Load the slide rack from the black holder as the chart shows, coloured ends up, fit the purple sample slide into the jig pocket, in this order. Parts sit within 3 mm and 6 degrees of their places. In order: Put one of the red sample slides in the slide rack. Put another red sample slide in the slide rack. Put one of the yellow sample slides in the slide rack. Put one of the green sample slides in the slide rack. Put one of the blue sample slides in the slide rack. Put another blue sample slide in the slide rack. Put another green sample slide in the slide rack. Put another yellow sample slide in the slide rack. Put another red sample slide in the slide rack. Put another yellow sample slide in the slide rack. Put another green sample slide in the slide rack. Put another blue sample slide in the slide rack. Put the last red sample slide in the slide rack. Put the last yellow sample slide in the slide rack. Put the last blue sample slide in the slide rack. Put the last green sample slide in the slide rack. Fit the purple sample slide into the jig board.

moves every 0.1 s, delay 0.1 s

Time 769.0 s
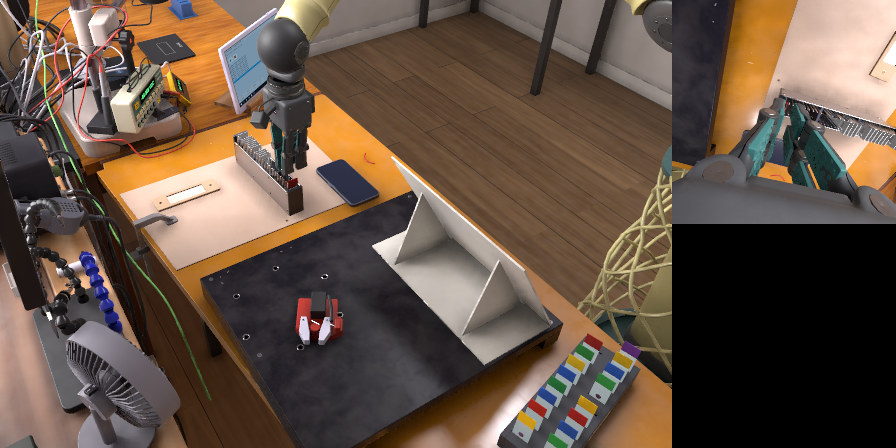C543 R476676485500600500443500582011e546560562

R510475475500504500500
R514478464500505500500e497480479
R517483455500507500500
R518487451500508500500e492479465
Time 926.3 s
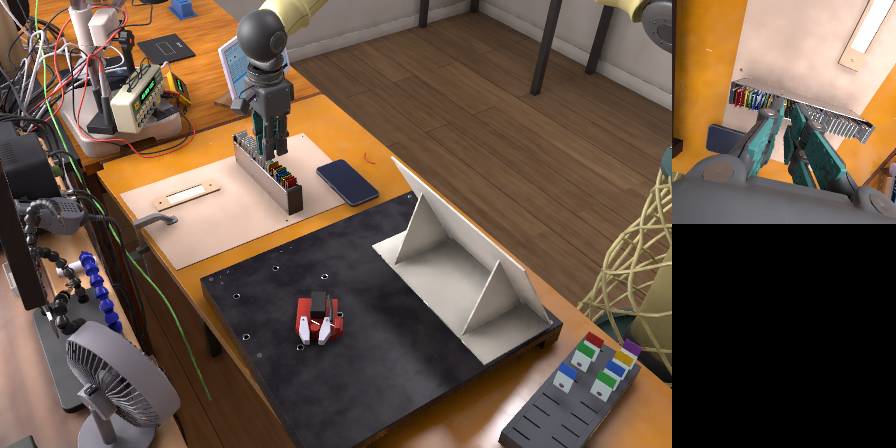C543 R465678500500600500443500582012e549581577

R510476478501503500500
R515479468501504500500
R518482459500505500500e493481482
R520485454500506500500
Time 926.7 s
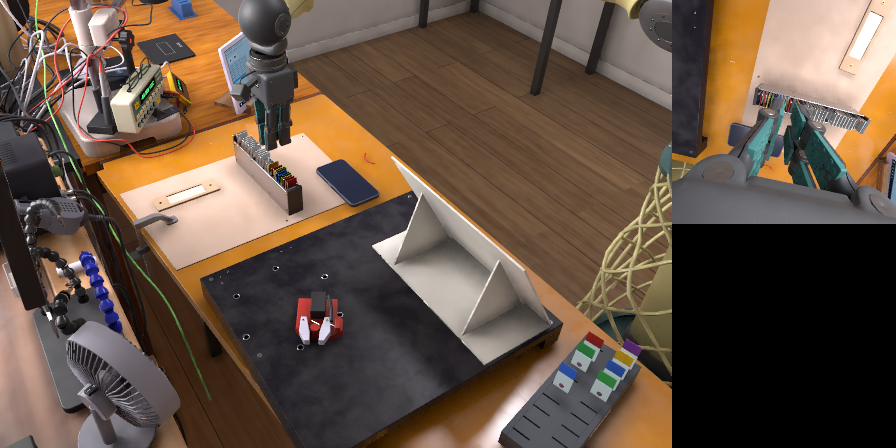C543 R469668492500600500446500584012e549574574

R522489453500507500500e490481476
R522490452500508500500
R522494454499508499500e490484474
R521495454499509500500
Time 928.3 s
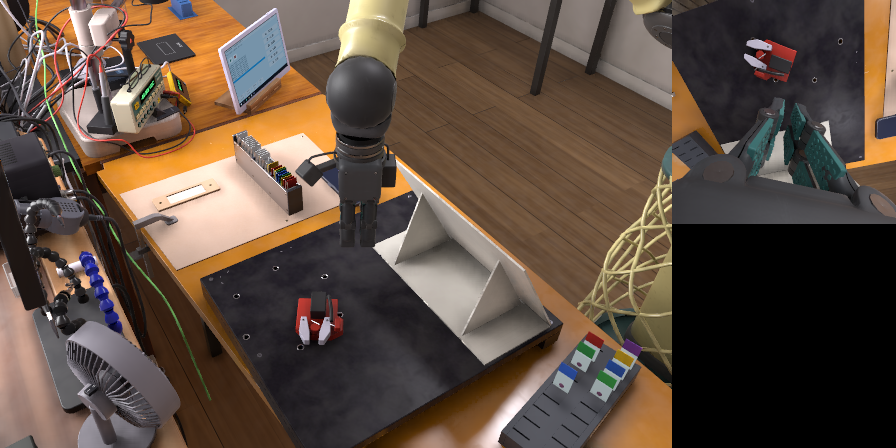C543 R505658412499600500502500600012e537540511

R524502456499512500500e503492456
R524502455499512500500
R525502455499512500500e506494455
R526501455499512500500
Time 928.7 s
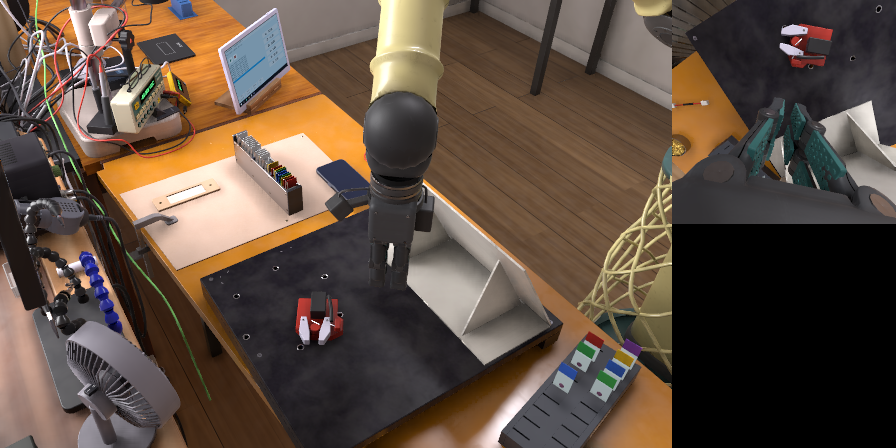C543 R516659392499600501521500598012e538536490

R526502456499512500500e510496456
R526502457499512500500
R530503459499511500500e513497458
R534503462500511500500
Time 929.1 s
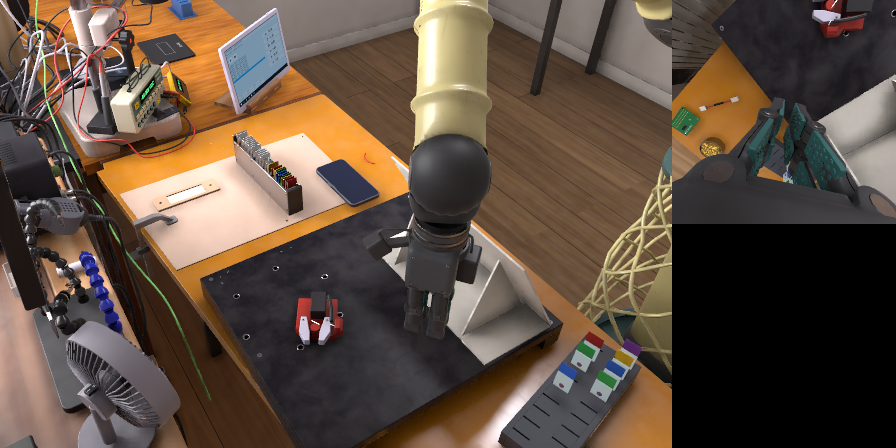C543 R527660373499600500538500592012e543534470

R539503469500510500500e517493464
R544503476499510500500
R547504487499510500500
R549504497500509500500e522485481
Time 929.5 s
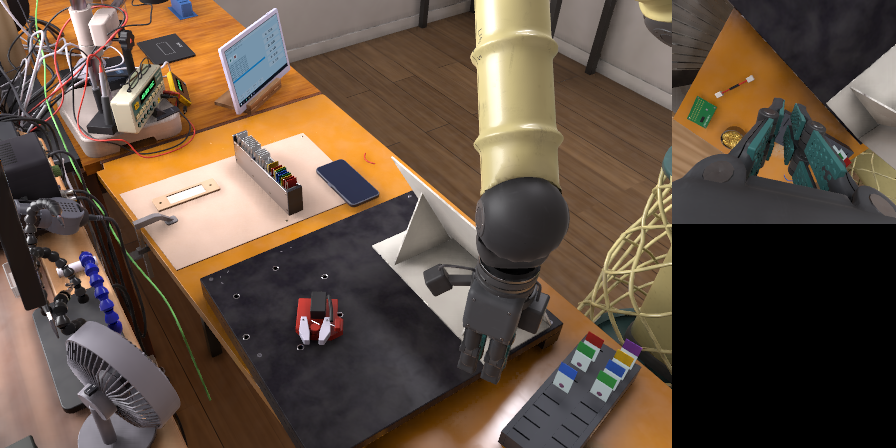C543 R543662359499600500552500585012e551530454

R549504506500508500500
R548505513499508499500
R548505517499508499500e524481493
R548505519500507499500
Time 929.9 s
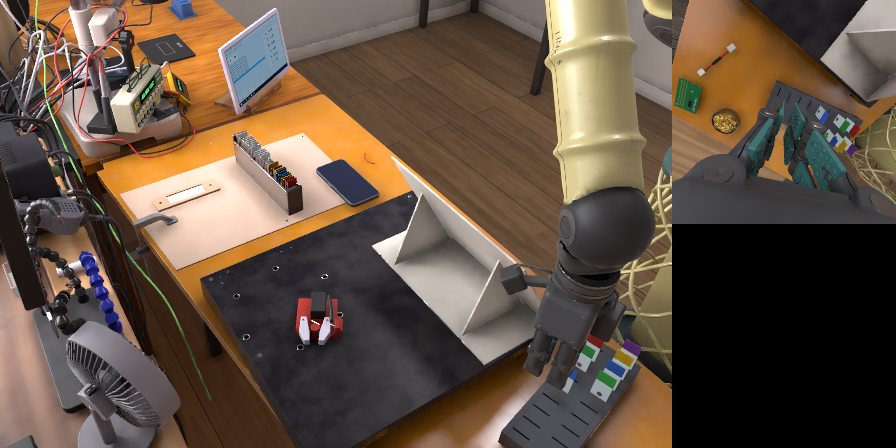C543 R565664361499600500563501578012e562522446

R545508518500505500500e526485489
R541512517500505500500
R533517514
R524521511501502499500e522497476
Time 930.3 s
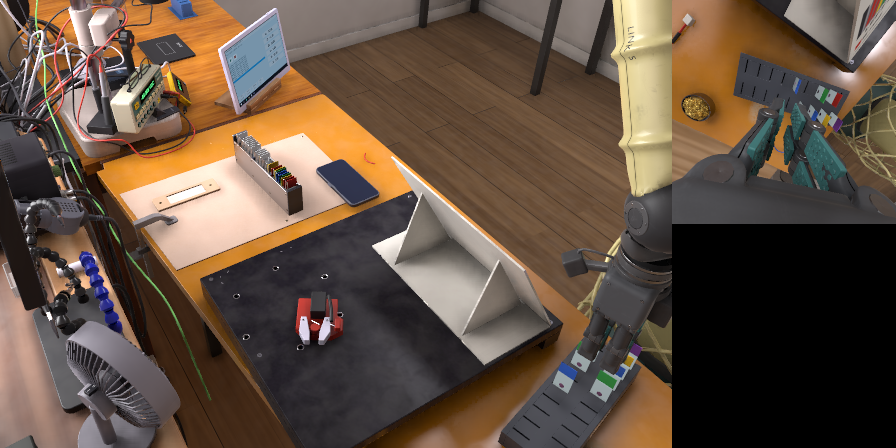C543 R584668368499600500570501571012e574515441

R514524507e521502473
R506525503
R503523501
R501520500
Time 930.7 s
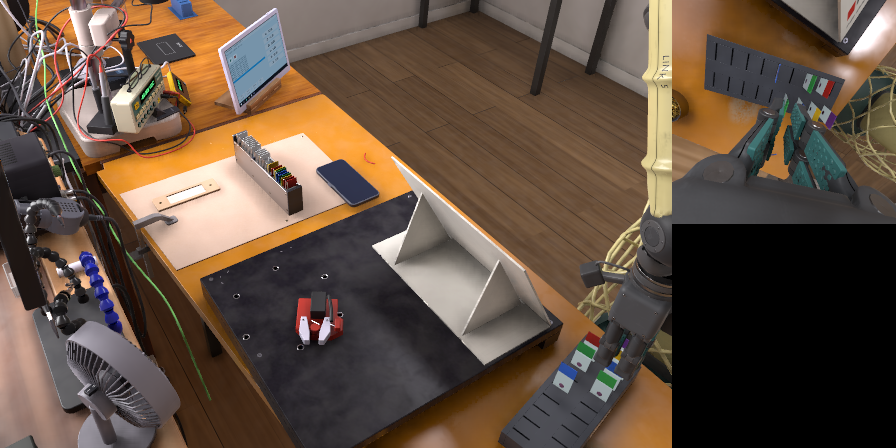C543 R591678371499600500571500570012e583516430

R500516500
R499511500
R499509500
R499508499
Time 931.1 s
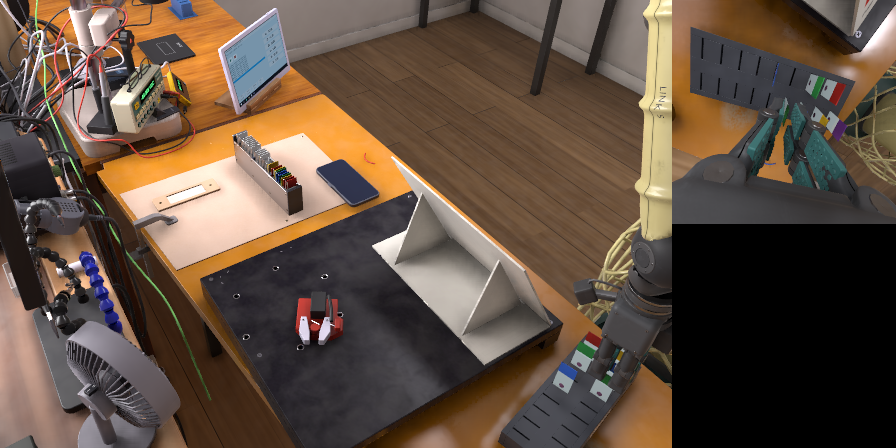C543 R591685371500600501571500570012e584520424

hold
hold
hold
hold
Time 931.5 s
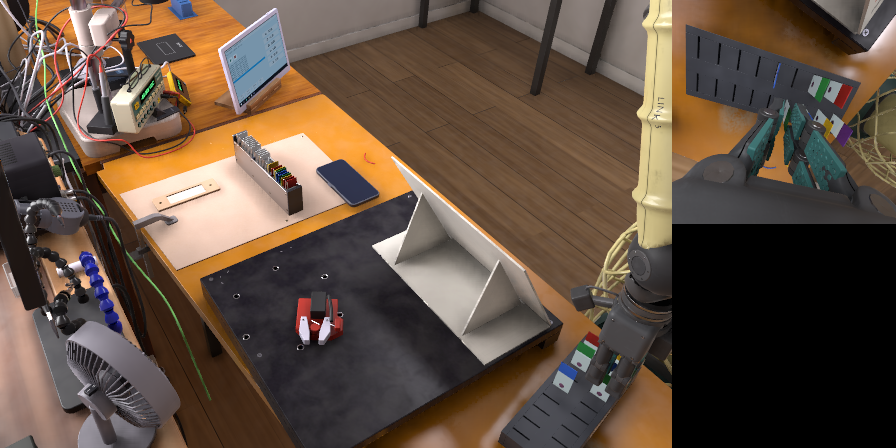C543 R591687371500600501571500570012e584521422

hold
hold
R499500500
R499501501
hold
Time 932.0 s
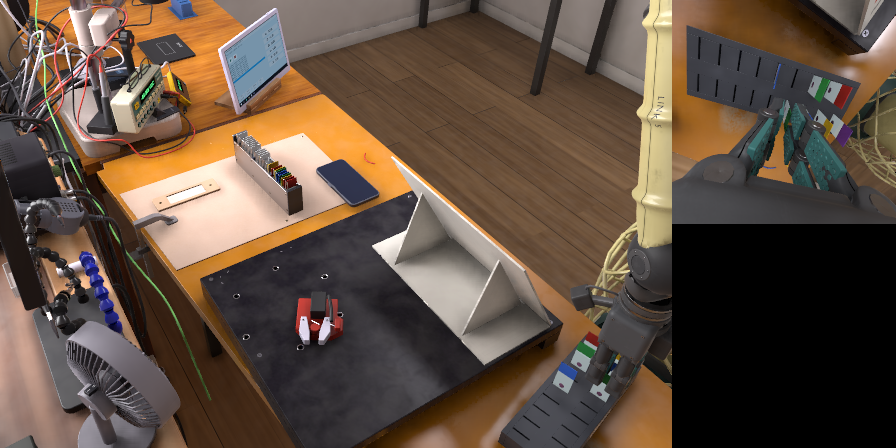C543 R591687371500600500571500570012e584521422

hold
hold
R500499500500500500488
hold
hold
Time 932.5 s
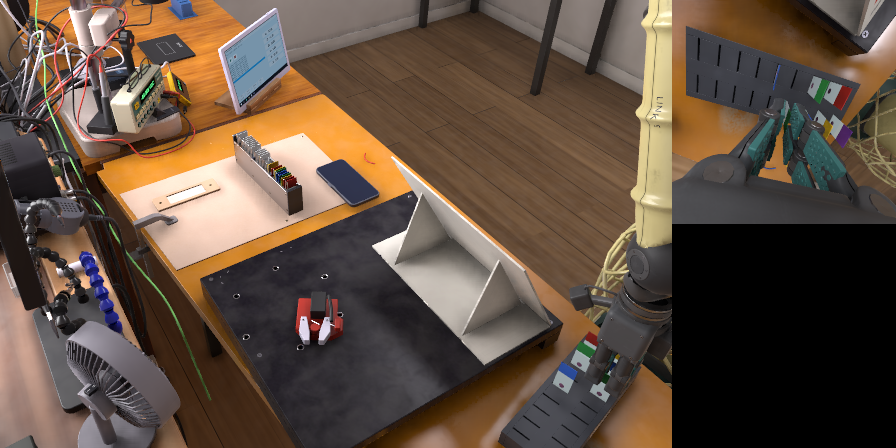C543 R591687371500600500571500570002e584521422

hold
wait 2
R500496500
R500491500e497495508
R500487500
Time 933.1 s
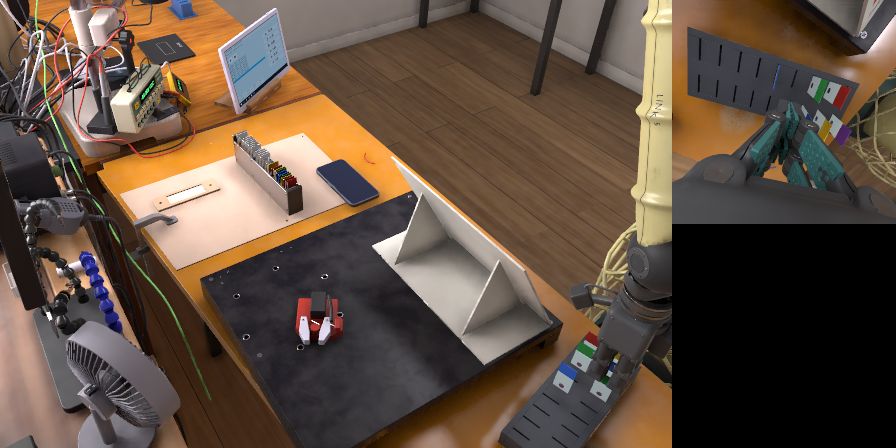C543 R591686371500600500571500570000e584521422

R501486501
R501484500
R500481500e496490516
R500476500
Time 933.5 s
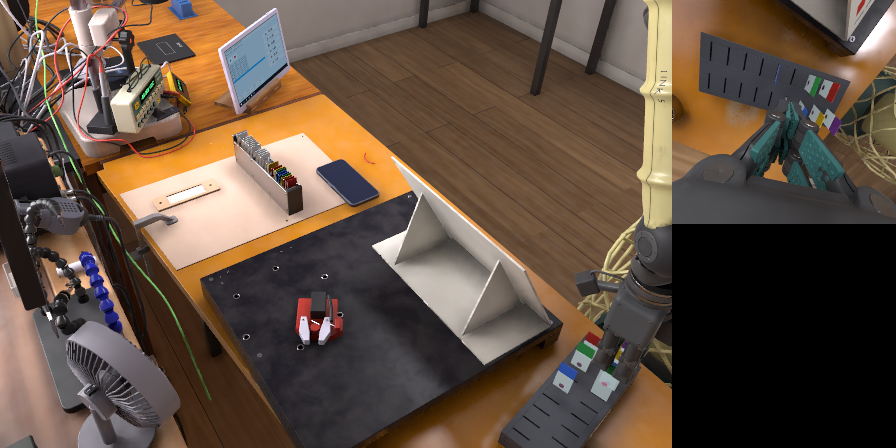C543 R591680371499600500571500570000e583517427

R499470500e496486526
R499463500
R498460500e494484534
R491465497500499500500
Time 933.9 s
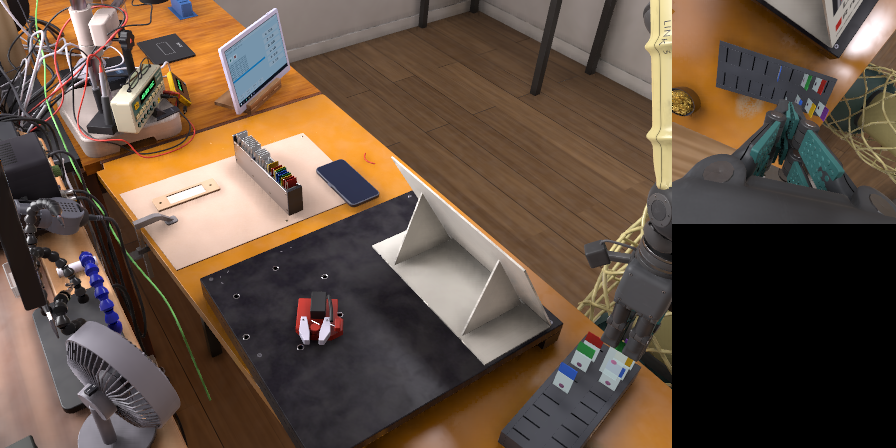C543 R590665371499600500571500570000e582510438

R482474493500497500500
R473483488500496500500e479507517
R464490484500495500500
R457495482500494500500
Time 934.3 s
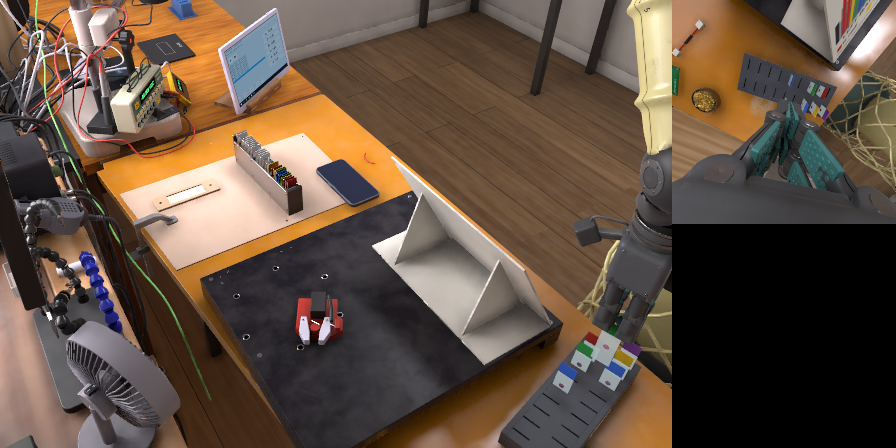C543 R581655368499600500568500573000e576509449

R453498480500493500500e472521503
R451500480500492500500
R449501484500492501500e472524504
R449501492500491501500
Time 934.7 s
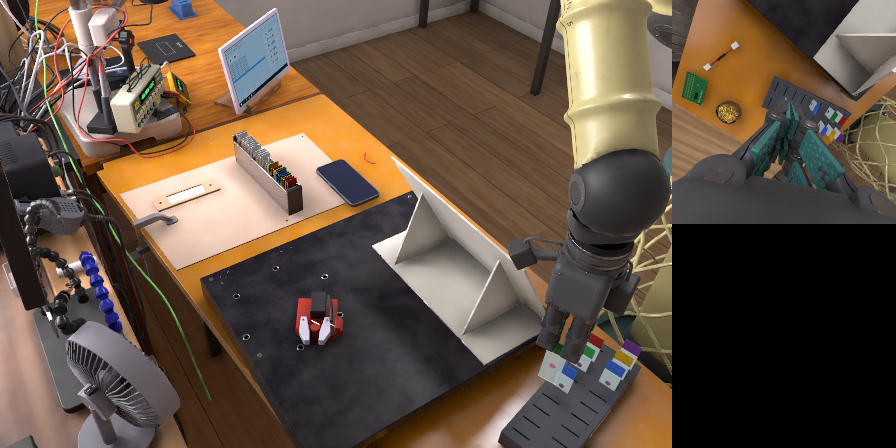C543 R561654360501600501559499581000e564518452

R449500500499490501500
R450499510499490501500e475516522
R453499520500489501500
R458499530500488500500e480511534
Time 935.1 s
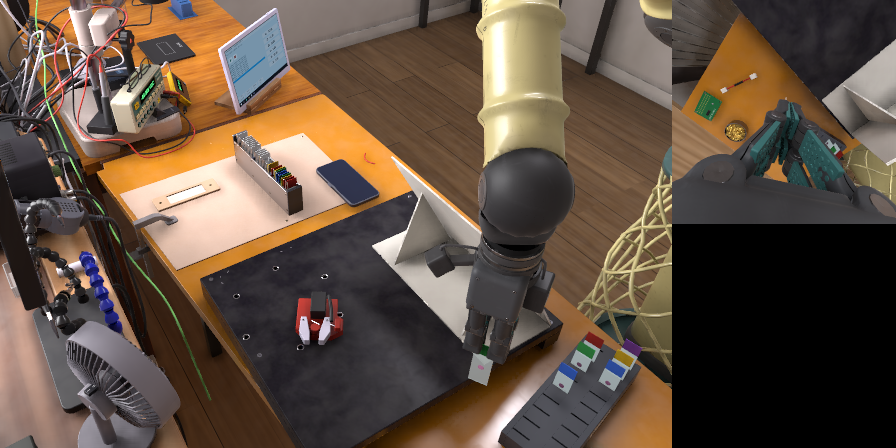C543 R538654362500600500547500588000e552527458

R464498536500488500500e482508540
R470497542500488501500
R474498545500488501500e488504546
R475499546501488500500
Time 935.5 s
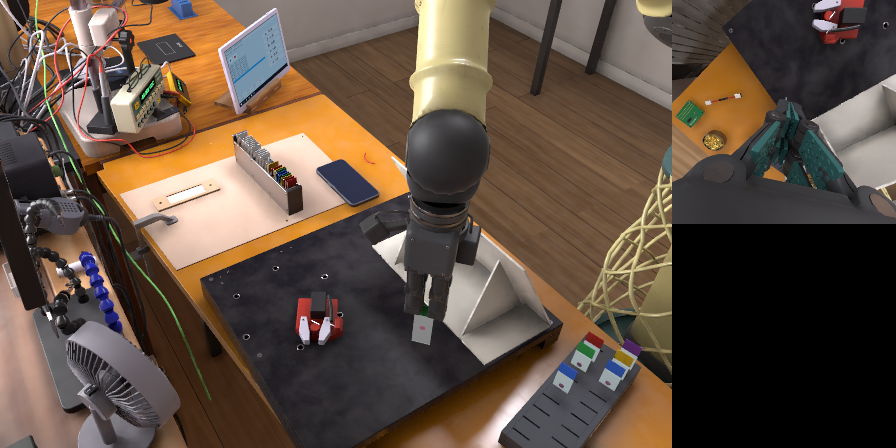C543 R523653378500600499529501596000e544530475

R475499546501488500500e490508547
R475499545501487500500
R476499545501487500500e493510546
R476499545500487500500
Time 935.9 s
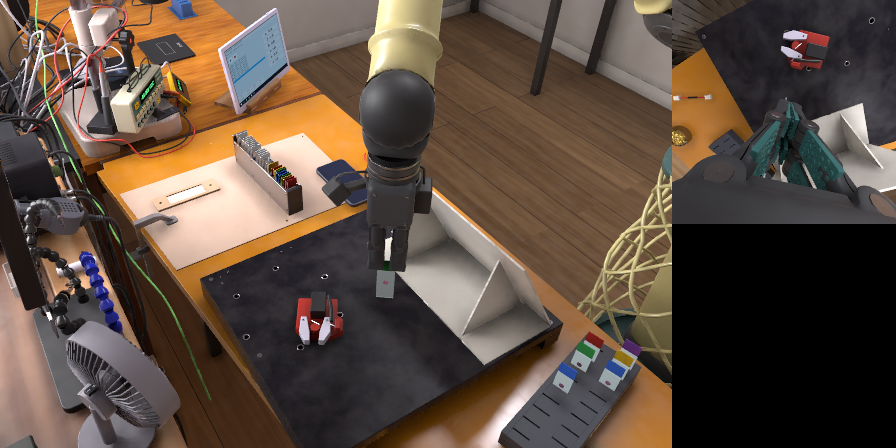C543 R512653398500600500510500599000e540534496

R475499546500487500500e497512547
R476500547501488500500e498514546
R477500547501488501500
R477499545501488501500e502515543
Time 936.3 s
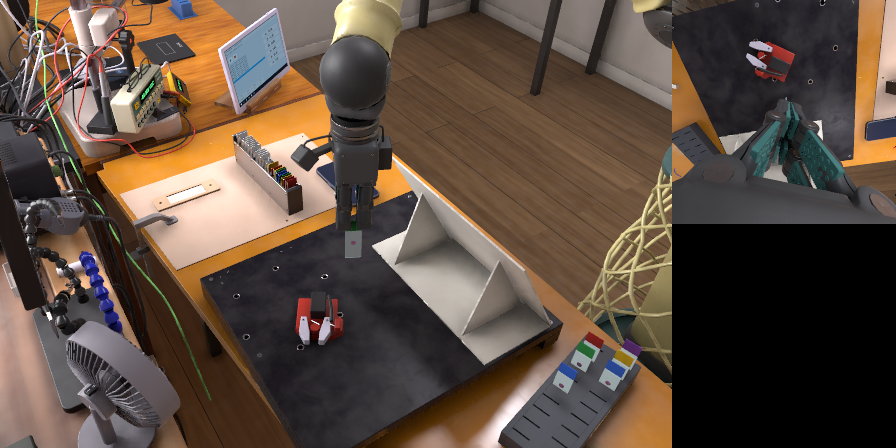C543 R501653419500600499491501600000e538539517

R477498545501488500500
R477499546501488500500
R478501547501488500500e505517541
R478501547501489500500
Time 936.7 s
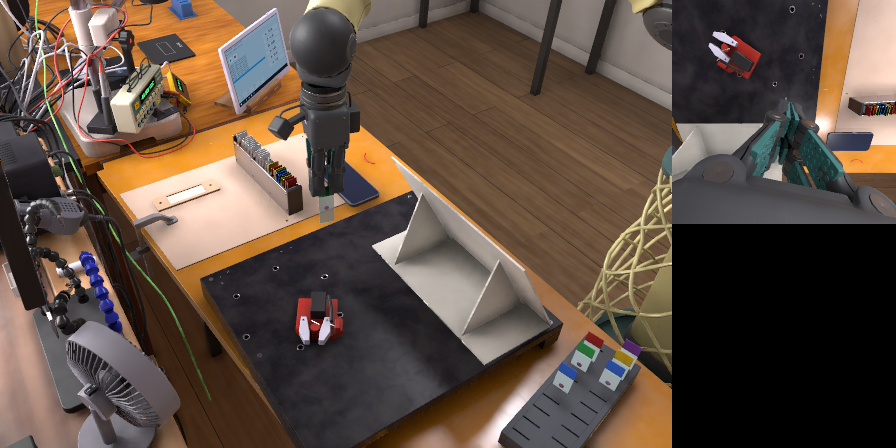C543 R491653439500600499473501596000e540546536

R478501548501490500500e508520539
R478499547501490501500
R478498547500491501500e510521536
R478498547501491500500
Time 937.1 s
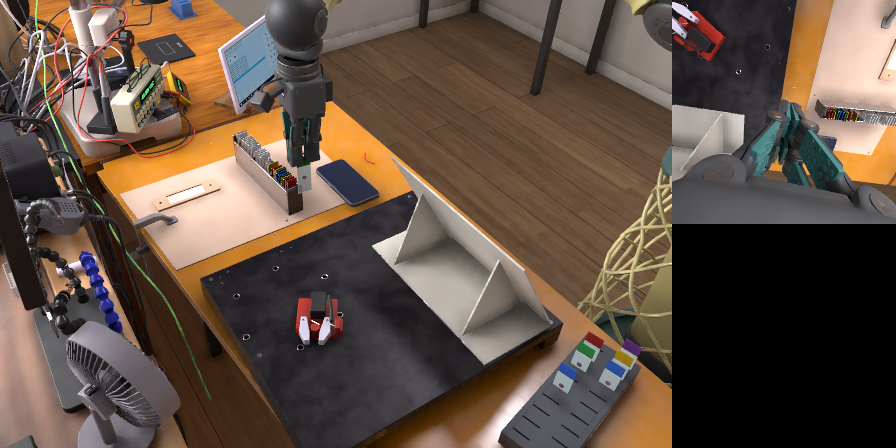C543 R482653460500600499458501591000e543555554

R478499548501492500500e510522531
R478498547501493501500
R480500547501494501500e511523528
R481503545501494500500
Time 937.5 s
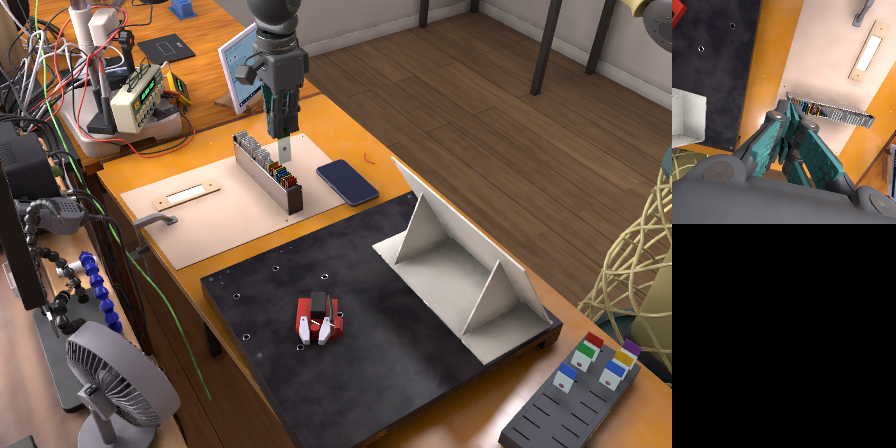C543 R472653481500600499447501585000e548565569

R482508542501495500500
R484513534e505520515
R489517526
R493519515
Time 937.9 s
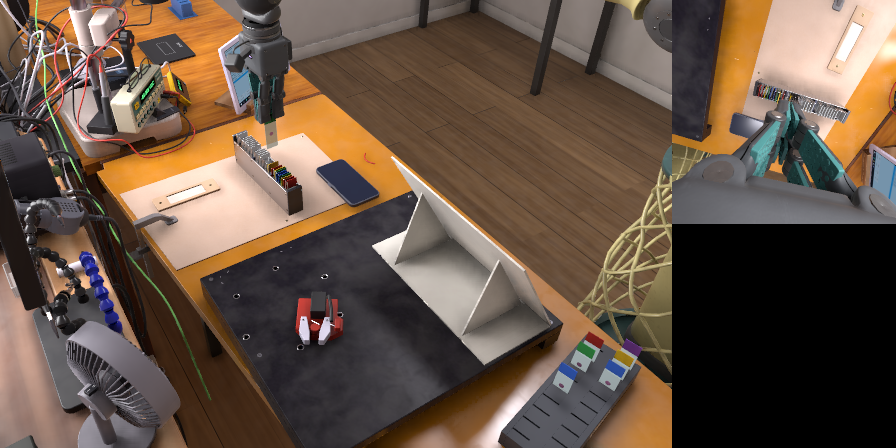C543 R465658498500600499443501582000e552576578

R498517506
R501513501
R502508498
R502505497
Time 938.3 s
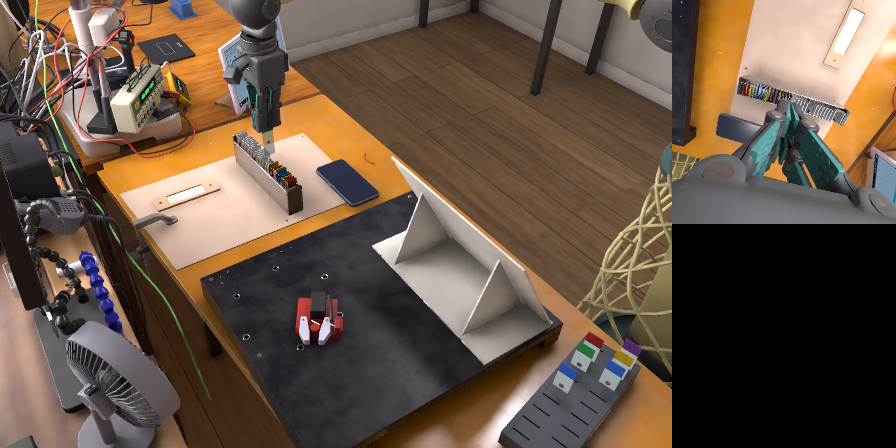C543 R464666502500600500443500582000e551579579

R503505497
hold
hold
hold
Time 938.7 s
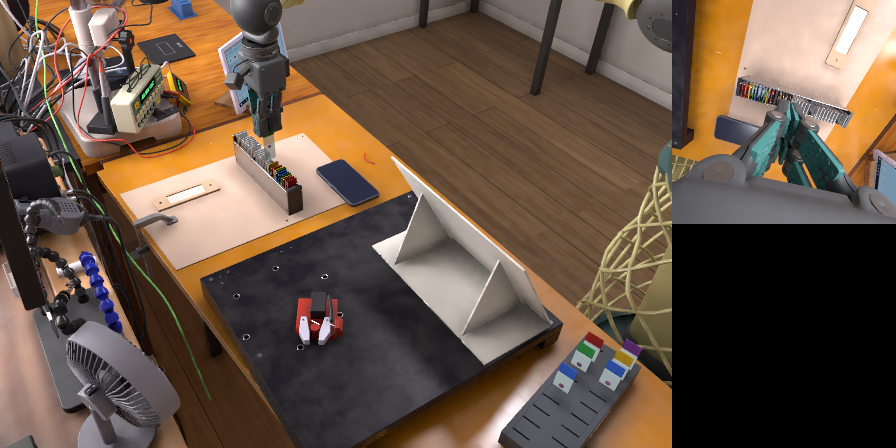C543 R464668501500600500443500582000e551578579

hold
hold
hold
R500502501
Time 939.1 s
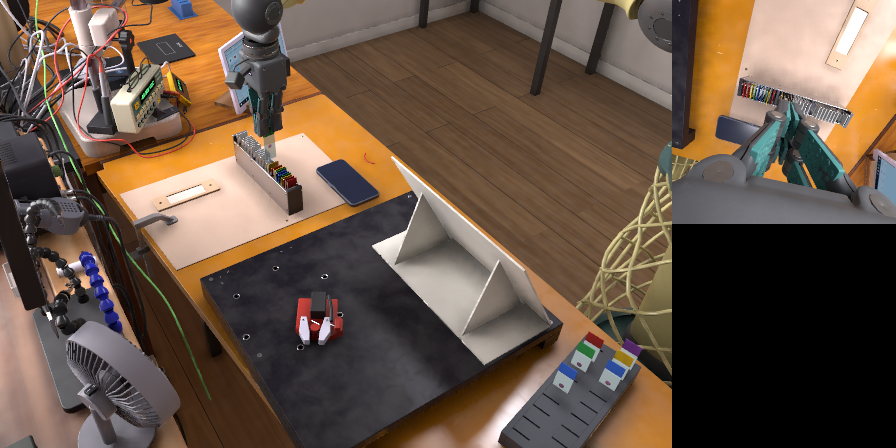C543 R464667501500600500443500582000e551578579

R499503501
R499505501
R499506501e499508501
R500507502
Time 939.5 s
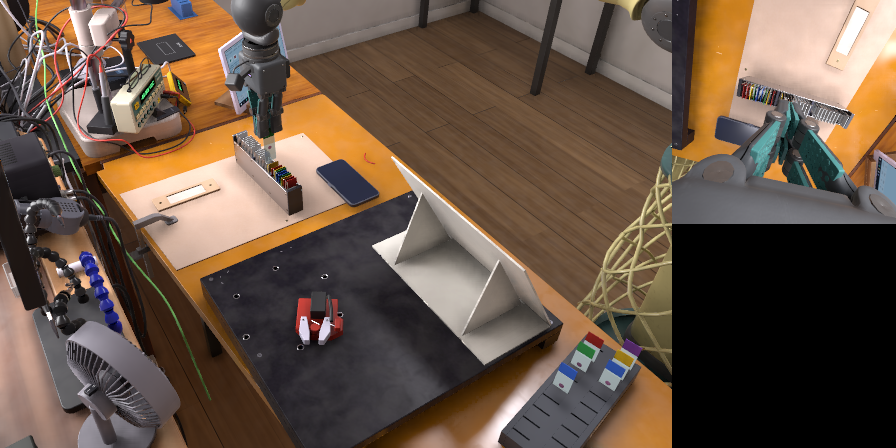C543 R464668501500600500443500582000e551578578

R499507502
R499507501
R500508501
R500507500
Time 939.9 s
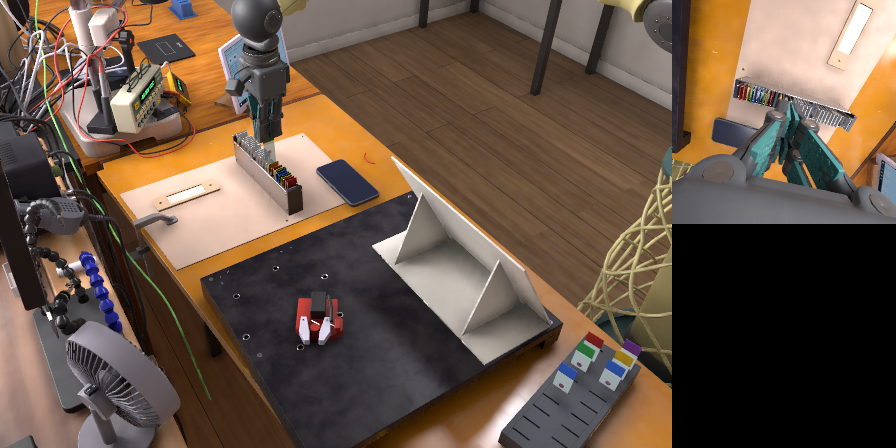C543 R464671501500600500443500582000e550580578

R501504499
R501502499
R501502499
hold
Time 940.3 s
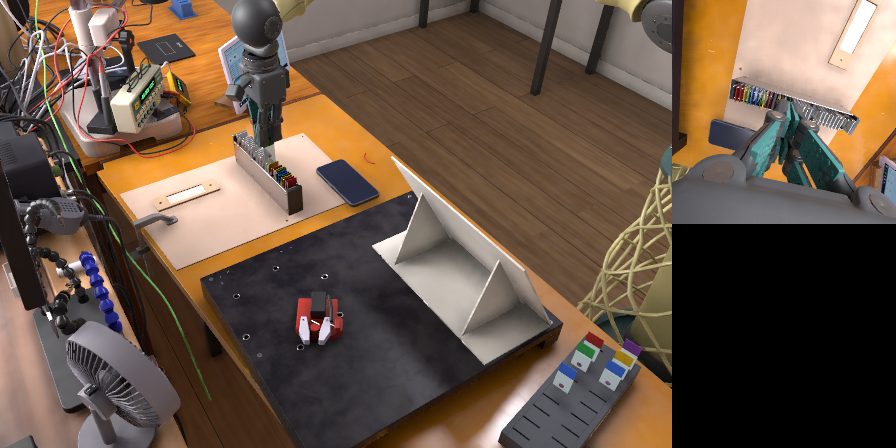C543 R464674502500600500443500582000e550581578

hold
hold
hold
hold
R502499498
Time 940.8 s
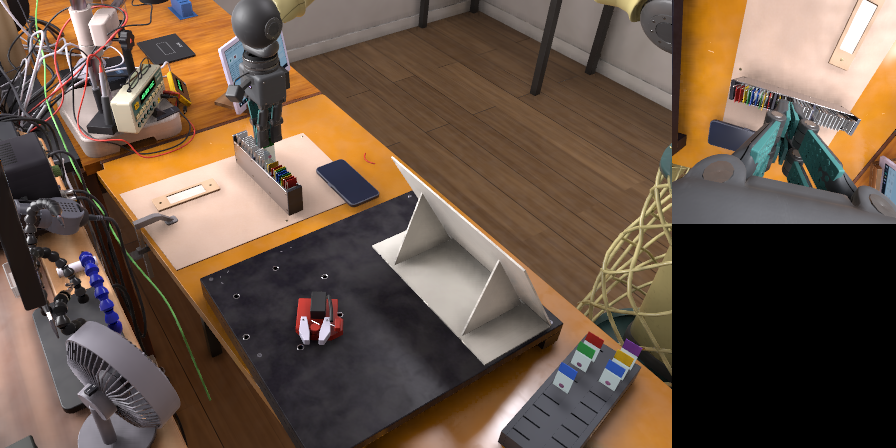C543 R464674502500600500443500582000e550580578

hold
R502499499
hold
hold
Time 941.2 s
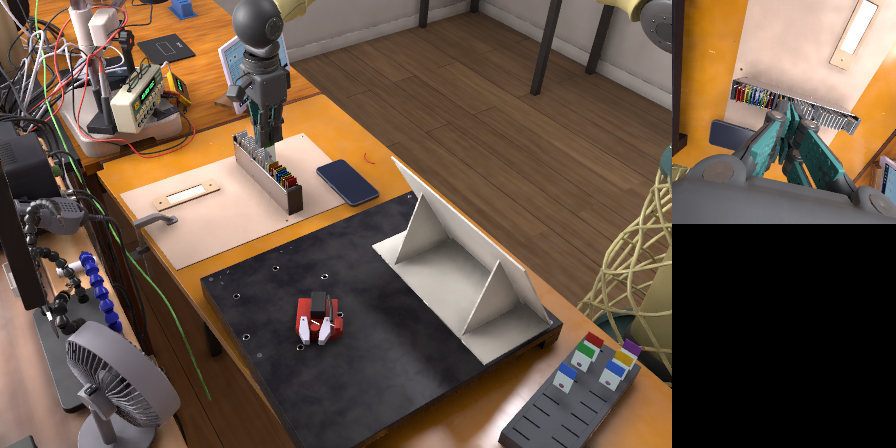C543 R464674501500600500443500582000e550580578

R501503499
R501506500
R501510500
R501512500
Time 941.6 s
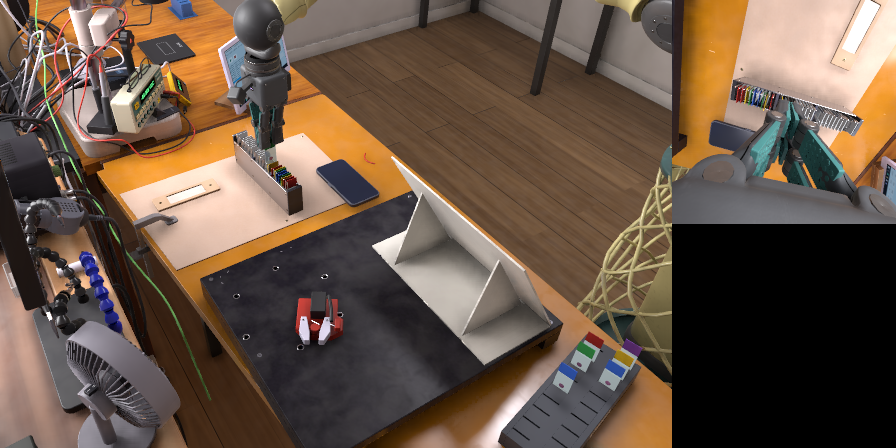C543 R464675501500600500443500582000e550580578

R500513500
R500513500
R501511500
R501509500e498505500
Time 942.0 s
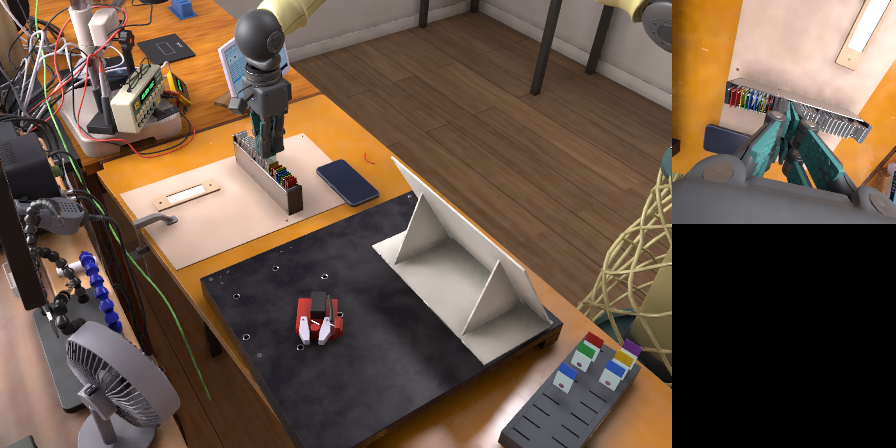C543 R464681501500600500443500582000e548581576

R500507500
R500506500
hold
hold
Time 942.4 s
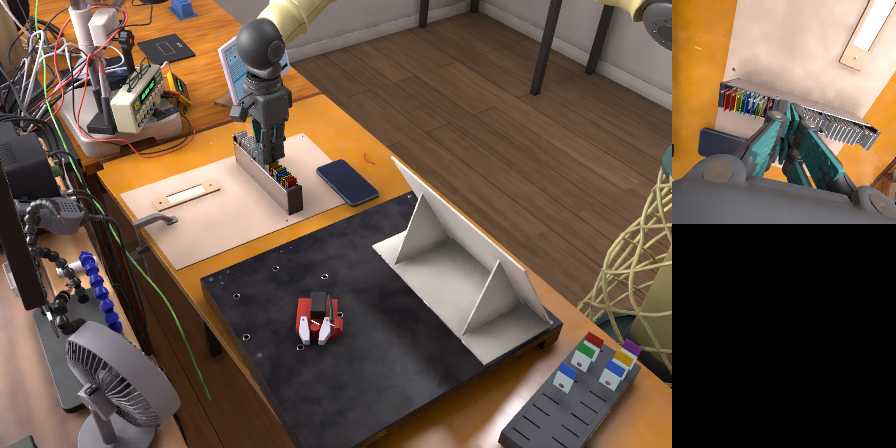C543 R464684501500600500443500582000e548582576

hold
R501499499500500500514
R501500499500500500506
hold
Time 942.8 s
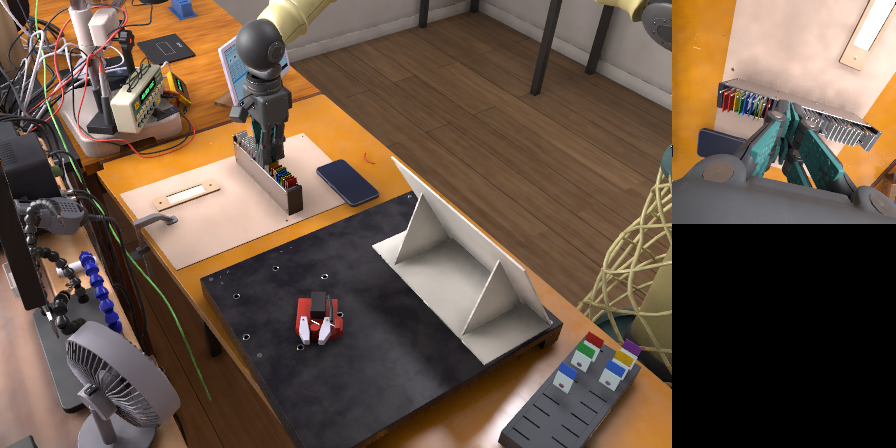C543 R464685501500600500443500582003e548582576

R502499499
hold
hold
hold
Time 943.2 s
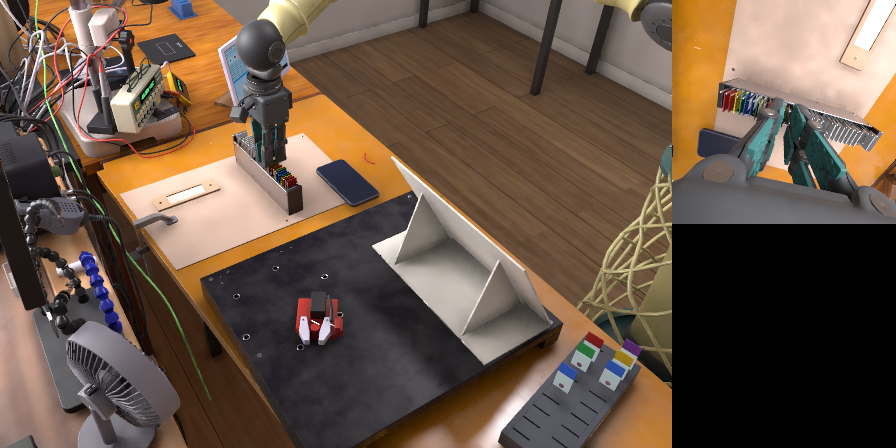C543 R464685501500600500443500582012e548582576

R501494499
R500489500
R501482500
R502476499e505500506
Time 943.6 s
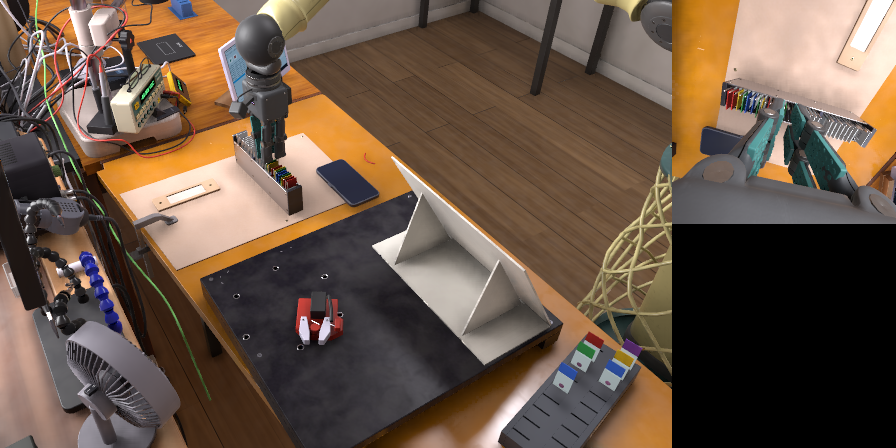C543 R464681501500600500443500582012e548581577

R503473494
R505474488500502500500
R510476477501503500500e498487492
R514479467501504500500
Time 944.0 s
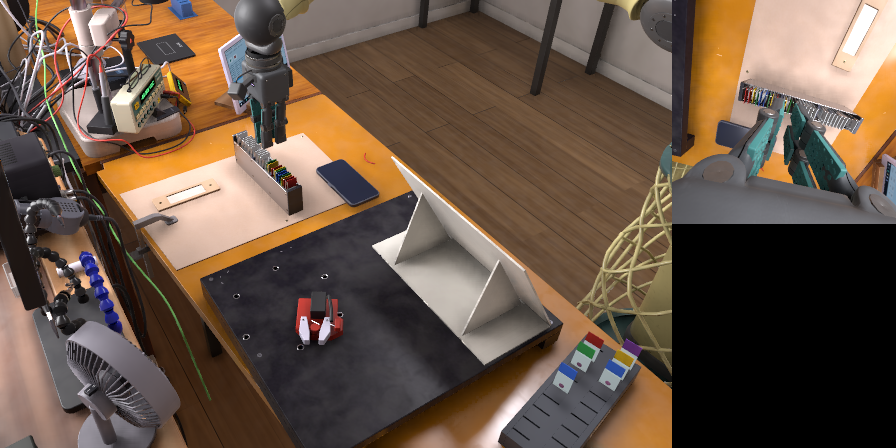C543 R466670498500600499444500583012e550579578

R519484459500506500500
R521487454500507500500e490480478
R522490452500507500500
R522493451500508500500
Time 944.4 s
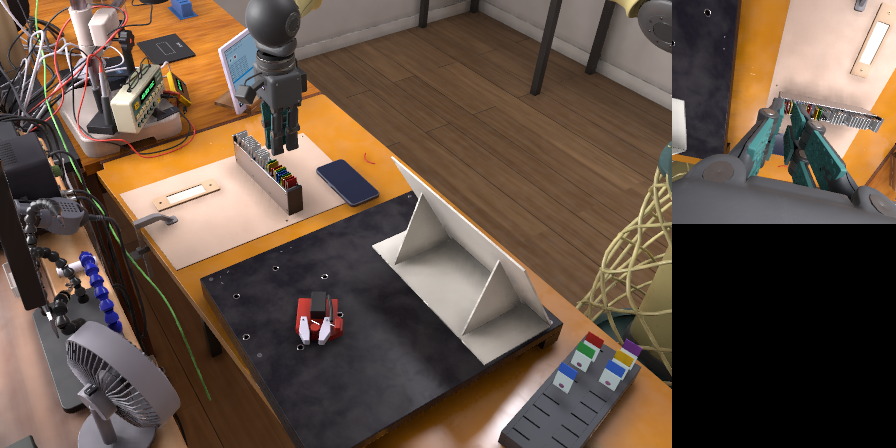C543 R473664480499600500452499588012e547569569

R521495451499509499500e489482471
R520495452499510499500
R520495454499511500500e490485469
R519495455499511500500
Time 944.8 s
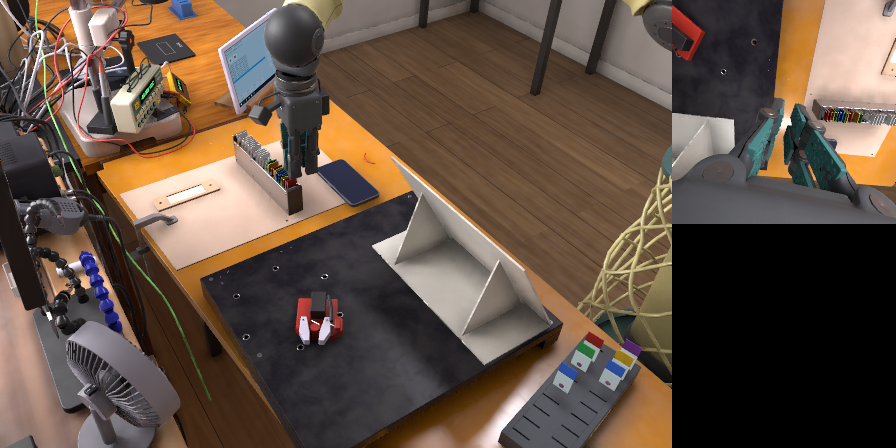C543 R483661458499600501465499594012e542558554

R519498457499511499500e492484465
R521497454499511500500
R523496453499512500500e494483463
R524494453499513500500
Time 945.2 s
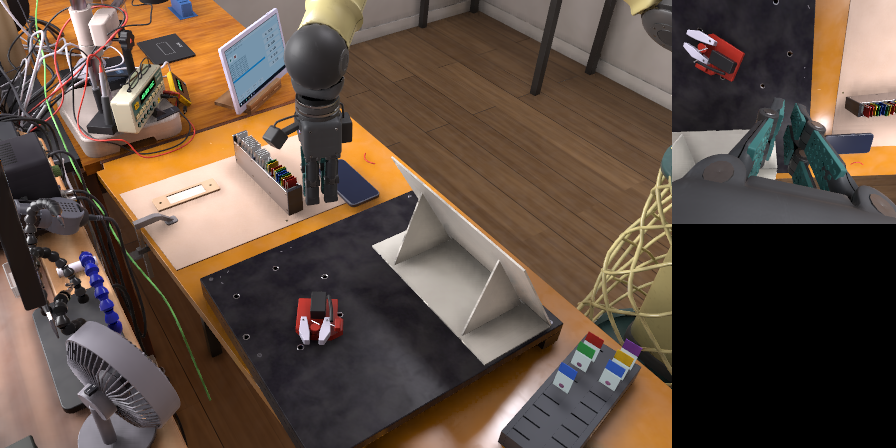C543 R491660439499600501481499598012e539550538

R523496455499513500500e496485461
R522497455499512500500
R523499454499512500500e499488458
R524499454499513500500
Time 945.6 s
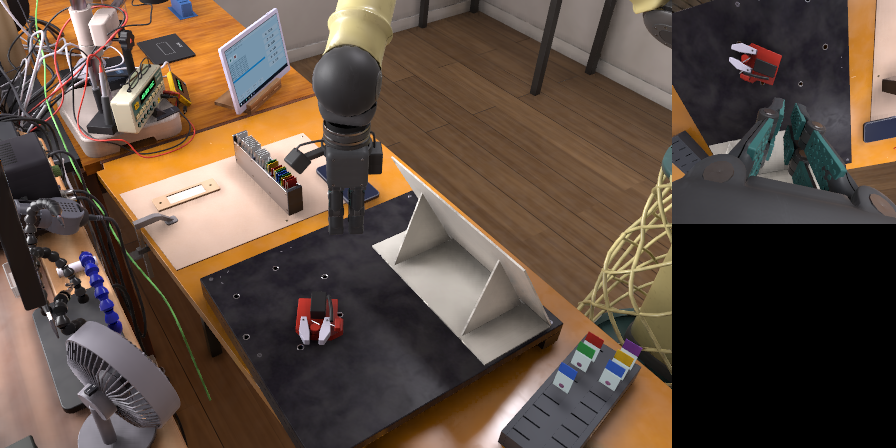C543 R501658419499600500500500600012e537542520

R525501455500513500500e501490456
R525501455500513500500
R526502455499513499500
R527502455499513500500e505493456
